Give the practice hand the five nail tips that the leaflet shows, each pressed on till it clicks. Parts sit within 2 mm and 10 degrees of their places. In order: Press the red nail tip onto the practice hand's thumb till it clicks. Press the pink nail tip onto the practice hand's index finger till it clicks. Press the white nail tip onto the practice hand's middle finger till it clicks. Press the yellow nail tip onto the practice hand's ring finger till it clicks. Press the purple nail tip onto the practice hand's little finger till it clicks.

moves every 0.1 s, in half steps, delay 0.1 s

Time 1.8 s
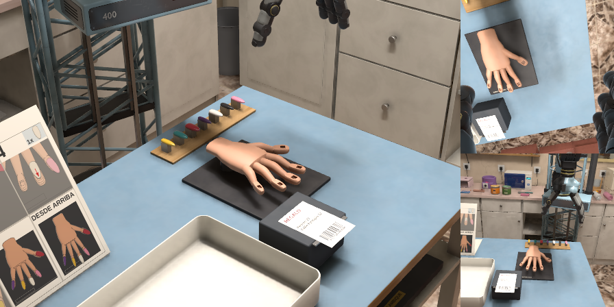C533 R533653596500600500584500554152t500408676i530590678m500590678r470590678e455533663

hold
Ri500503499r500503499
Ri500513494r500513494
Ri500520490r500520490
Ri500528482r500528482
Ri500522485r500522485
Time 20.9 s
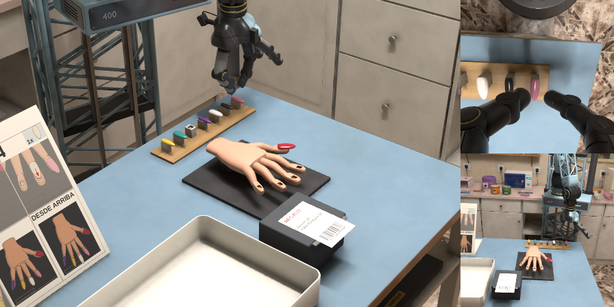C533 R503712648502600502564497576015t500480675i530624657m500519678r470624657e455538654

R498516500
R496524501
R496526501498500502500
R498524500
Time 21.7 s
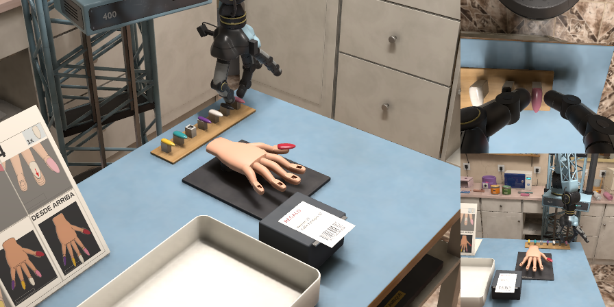C533 R502720648501600502565498576015t500480675i530624657m500519678r470624657e464541652

R500500500
R500500500
hold
Rt500501500m500499500
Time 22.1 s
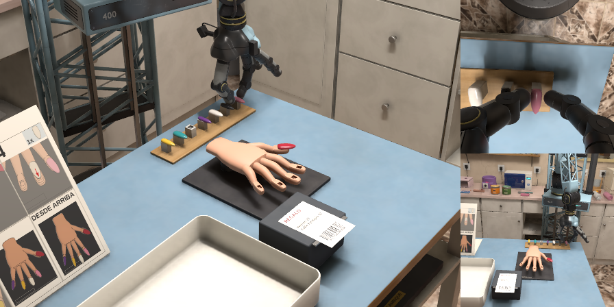C533 R502720648501600501565498576015t500480675i530624657m500519678r470624657e464542652

Rt500504500m500496500
hold
Rm500496500
Rt500499500m500499500
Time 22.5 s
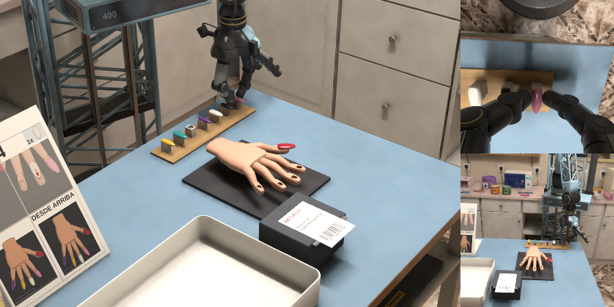C533 R502720648501600501565498576010t500482676i530624657m500516678r470624657e464542652

Rt500502499i500499501m500496498r500499501
Rt500505498i500494505m500492496r500494505
Rt500507497i500493506m500489495r500493506
Rt500506498i500492506m500492497r500492506
Rt500504499i500492506m500496499r500492506
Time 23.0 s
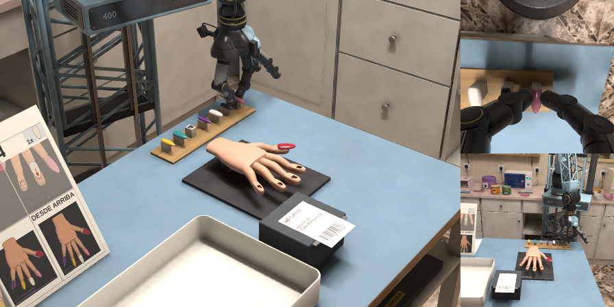C533 R502720648501600501565498576007t500483675i530619661m500514677r470619662e464542652

Ri500492506r500492506
Rt500503499i500493505r500493505
Ri500494504m500495499r500494504
R498498500
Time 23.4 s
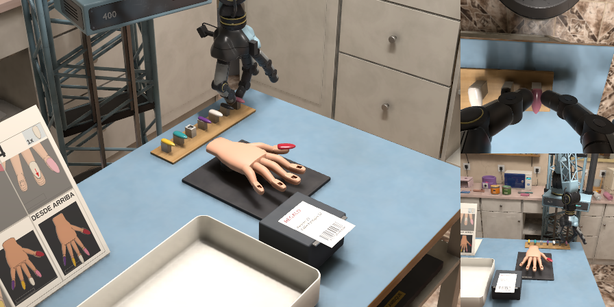C533 R502720648501600501565498576008t500483675i530610668m500514677r470610668e464542652

R498494500
R500490500
R500486500t500504499m500494498
R500488500
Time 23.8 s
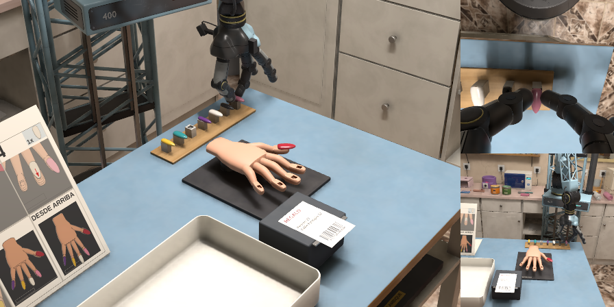C533 R502718648501600501565498576007t500483675i530608669m500514678r470608670e463541653

R500492500
Rt500504499
hold
hold
R500504500
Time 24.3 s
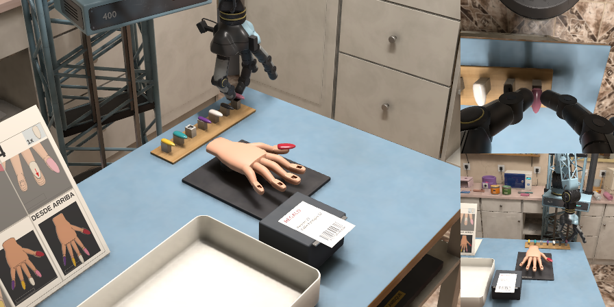C533 R502717648501600501565498576007t500483676i530608669m500514678r470608670e461540653

R500508500
R500510500
R500510500
R500508500
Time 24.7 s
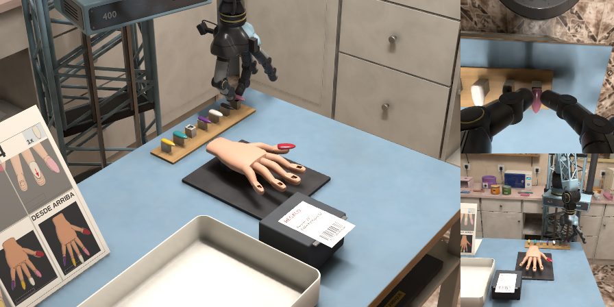C533 R502718648501600501565498576007t500483676i530608669m500514678r470608670e462541653

R500506500
hold
R498502500
hold
hold
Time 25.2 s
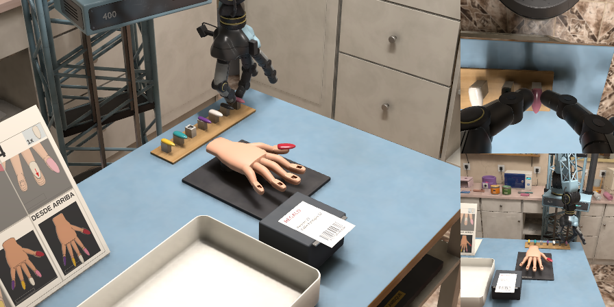C533 R502720648501600501565498576007t500484676i530608669m500514678r470608670e464541652

Rm500495499
Rt500501500m500498500
Rt500499500m500501500
hold
Rt500499500
Rt500498500m500501500
Rt500497500m500502500
Rt500497500m500503500
hold
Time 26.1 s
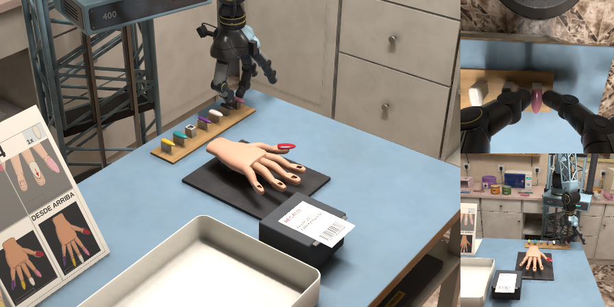C533 R502720648501600501565498576012t500481676i530608669m500516678r470608670e464541652

Rt500499500i500506496r500506496
Ri500511492r500511492
Ri500513491r500513490
Ri500511492r500511492
R502500500i500507495r500507494
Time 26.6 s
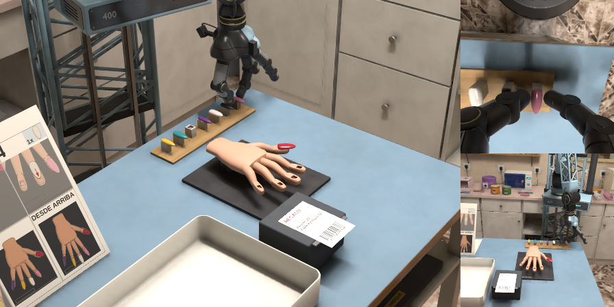C533 R502720648501600501565498576015t500479676i530617663m500518678r470616663e464542652

Ri500503497r500504497
Rr500501499
Ri500503497r500504496
Rr500502498
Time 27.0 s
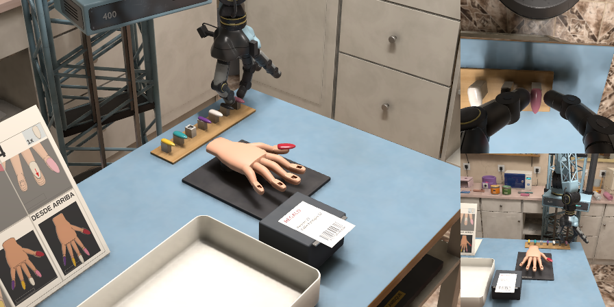C533 R502720648501600501565498576015t500479676i530621660m500518678r470622659e464542652

Rr500503497
Rt500502500i500503497m500499500r500502498
R498500500t500505500m500495500
hold
Rt500505500m500495500
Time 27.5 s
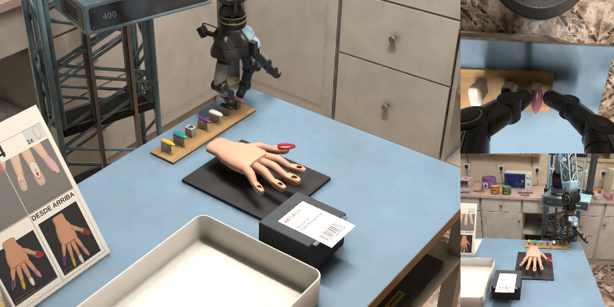C533 R502720648501600501565498576011t500482676i530621660m500516678r470622660e464542652

Rt500501500m500497499
Rt500504498i500502498m500493497r500501499
Rt500506497i500497502m500489495r500497503
Rt500507497i500494505m500489495r500493506
Rt500506498i500493505m500491497r500492506
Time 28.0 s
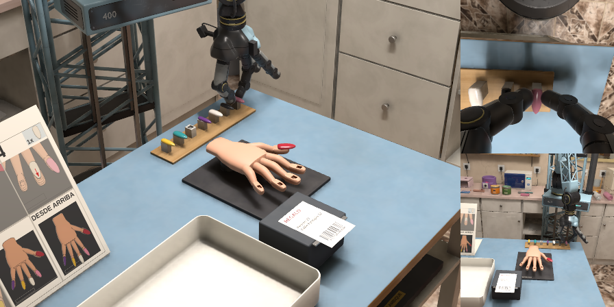C533 R502720648501600501565498576008t500483676i530617664m500515678r470619662e464542652

Rt500505499i500498501m500493498r500495504
Rr500498501
Rt500505498i500498501r500499500
Ri500496502r500501499
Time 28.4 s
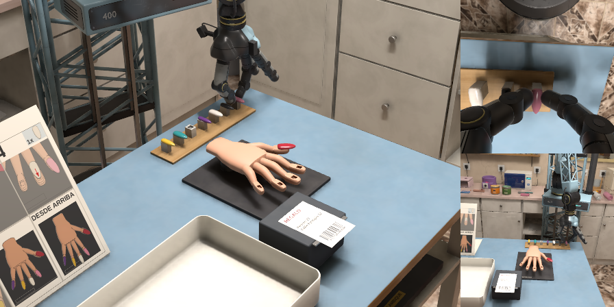C533 R502720648501600501565498576008t500483676i530613667m500515678r470613667e464541652

R500498500
R500494500
R500490500
R500488500
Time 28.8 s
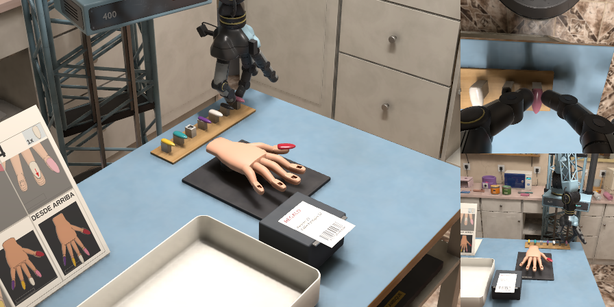C533 R502719648501600501565498576008t500484676i530608669m500515678r470611668e464541652

R500488500502500498500
R500492500
R498496500
hold
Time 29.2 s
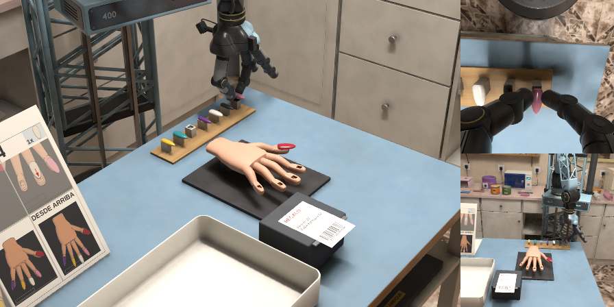C533 R502717648502600502565497576008t500484676i530608669m500515678r470611668e460540652

hold
R500500500
R500498500
R500486500
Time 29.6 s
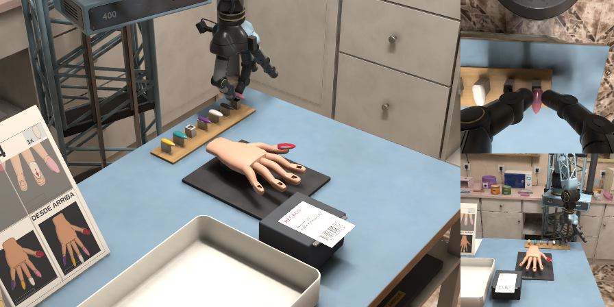C533 R502717648502600502565497576008t500484676i530608669m500515678r470611668e460540652

R501472496
R509454479e459480519
R518442456500498500500e453480516
R532444430500494500500e456492494
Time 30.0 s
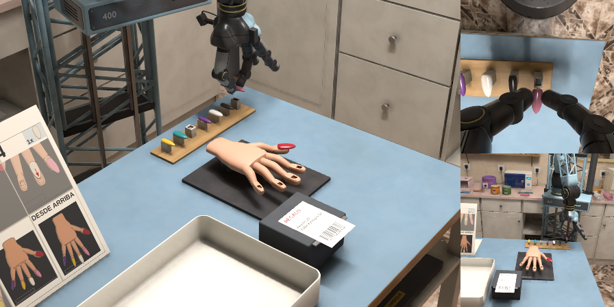C533 R503710645502600502565497576008t500484676i530608669m500515678r470611668e455537655

R539454406500492500500
R545466393500492500500
R545474389500492500500
R545484389500492500500
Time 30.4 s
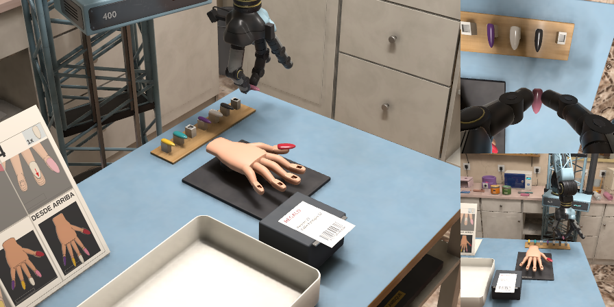C533 R511701626502600502560497580008t500484676i530608669m500515678r470611668e447537651

R546490387500494500500
R546496387500494500500
R547498389498492500500
R547504389498492500500
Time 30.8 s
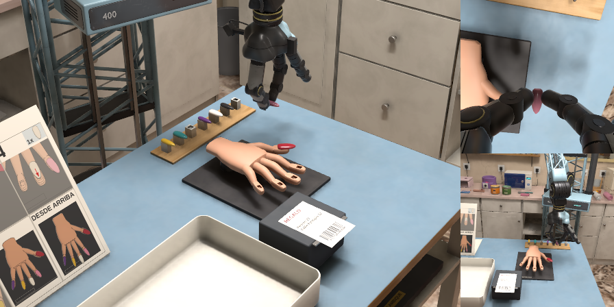C533 R521699603501600503556497583008t500484676i530608669m500515678r470611668e447546638

R547508389498492500500
R545516389498492500500
R545522393496492499500
R538528412496494499500
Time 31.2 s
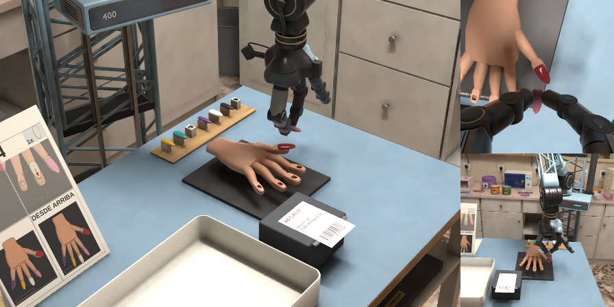C533 R529700582501600503551497586008t500484676i530608669m500515678r470611668e451558624

R527530433498496500500
R516526460498496498500
R509520481
R503512496
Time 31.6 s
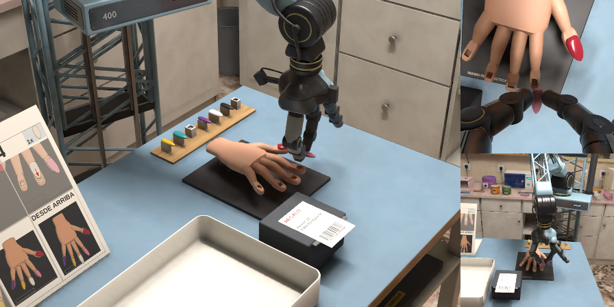C533 R535707567501600503548497588008t500484676i530608669m500515678r470611668e455569615

hold
R500502500498500500500
hold
hold
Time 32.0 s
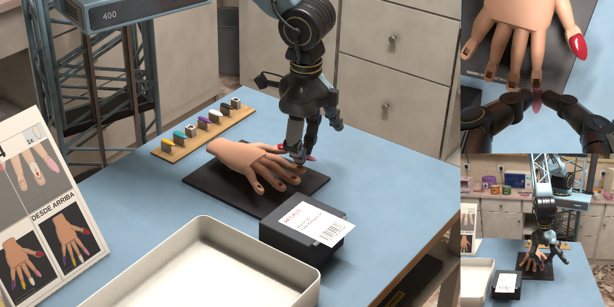C533 R535708567501600502548498588008t500484676i530608669m500515678r470611668e456570615

hold
R494502503
R489508505
R489512505
R492516503
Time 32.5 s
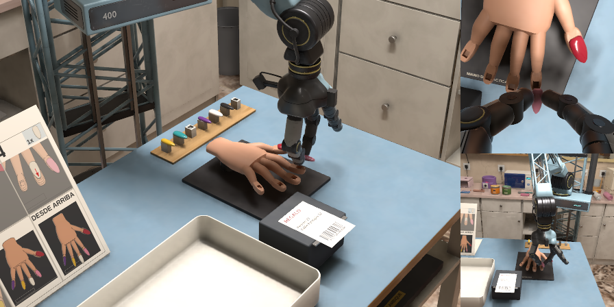C533 R534708567501600502548498588008t500484676i530608669m500515678r470611668e456570615

R494516501
R498514502
hold
hold
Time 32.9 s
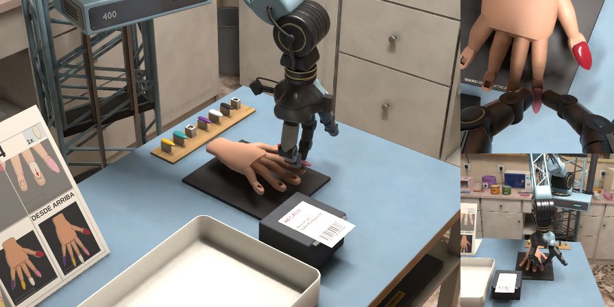C533 R533711568501600502548498588008t500484676i530608669m500515678r470611668e456571614

hold
R498502500
hold
R498506500
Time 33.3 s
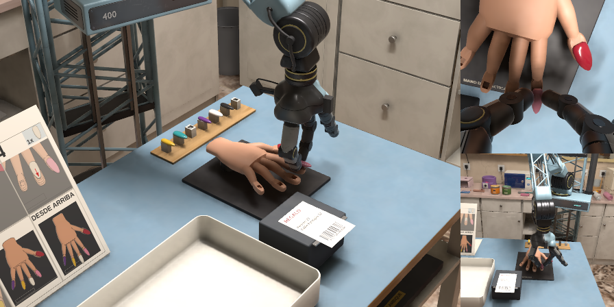C533 R533712568501600502548498588008t500484676i530608669m500515678r470611668e456571614

R500508500
R500510500
R500508500
R500506500
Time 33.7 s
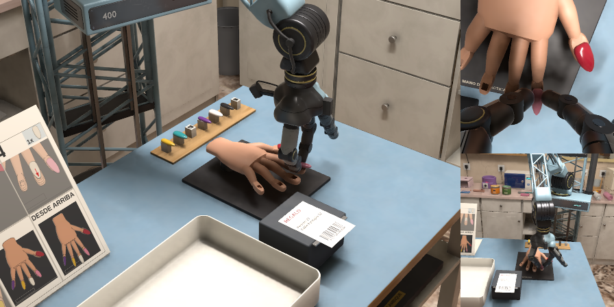C533 R533713568501600502548498588007t500484675i530608669m500515678r470611668e456571614

hold
hold
R500506500t500503499i500501500m500492497
R498508500i500502499r500505496
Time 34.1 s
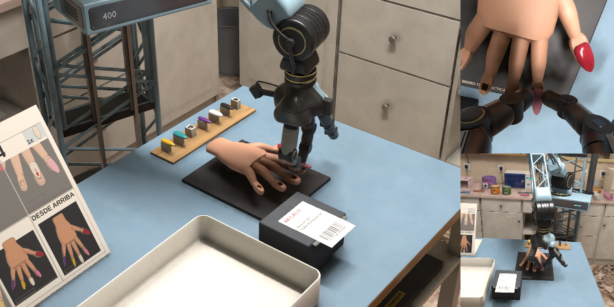C533 R533713568501600502548498588007t500484675i530608669m500515678r470611668e456572614

R498510500i500503499r500506496
R500514500i500502498
R500516500i500502499r500505496
R500516500i500501499
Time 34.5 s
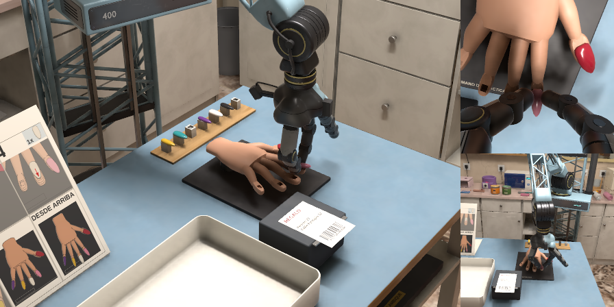C533 R533714568501600502548498588007t500484675i530611668m500515678r470616665e456572613

R500518500r500500499
R500520500
Rt500504499r500497502
hold
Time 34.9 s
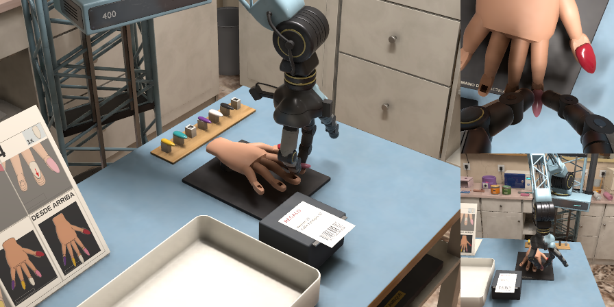C533 R533714568501600502548498588007t500484675i530612667m500515677r470616664e456572613

hold
R500518500t500504499m500491497r500498501
Rt500505499m500490497
R498518500501500494500t500506498m500488496r500499501
R498516500499500490500
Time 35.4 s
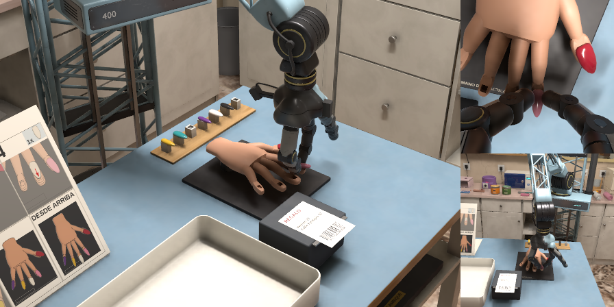C533 R533714568501600501548498588007t500484675i530612667m500515677r470613666e457572613

R498518500500500486500r500499501
R498518502500500486500
hold
R500518500501500496500
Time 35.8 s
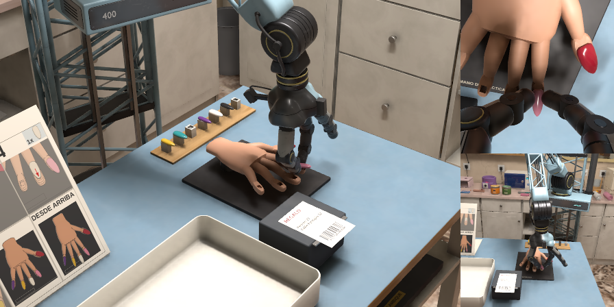C533 R533714568510600500547495588007t500485674i530612667m500515677r470612667e451571613

hold
hold
hold
hold
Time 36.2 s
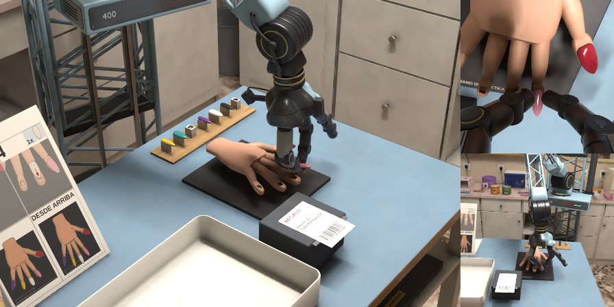C533 R533714568511599500547495588007t500485674i530612667m500516677r470612667e450570613

R500516502494500501500
R502516502487502504500
R501516504486502510500
R502516502490500513500
